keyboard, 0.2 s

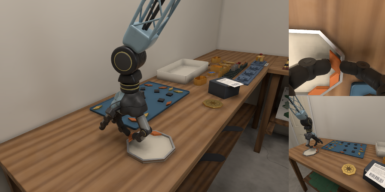R -55 412 585, -3 100 3, -78 -4 62, 13, tips 0 -22 158, 30 114 165, 0 15 160, -30 113 166. Camera 445, -1 41 91, 100 2 0

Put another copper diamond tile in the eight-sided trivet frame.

> f5 x4
